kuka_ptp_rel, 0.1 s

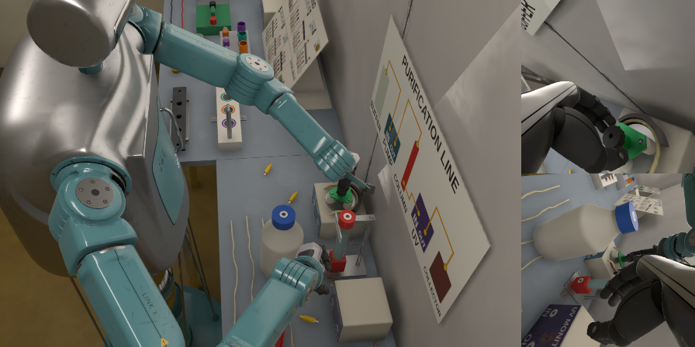R joints 65 65 -89 117 66 -29 -38, 430 -202 179, 47 -4 -88, 8 100 0, 36, tips 15 21 125, 21 72 126, 4 71 125. L joints 65 -2 -81 57 30 -103 120, 528 67 145, 0 0 -100, -45 -89 0, 34, tips 15 -22 124, 21 -72 125, 4 -72 125. Torso joints 473. Base. Camera 252 -710 1146, 6 64 -77, 100 -8 1

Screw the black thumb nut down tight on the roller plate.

R: PTP_REL {A1 0.00, A2 0.04, A3 -0.02, A4 -0.03, A5 0.11, A6 0.06, A7 -0.12}
L: PTP_REL {A1 0.01, A2 -0.08, A3 -0.01, A4 -0.10, A5 -0.01, A6 0.01, A7 -0.01}
L: GRIP(25.7)
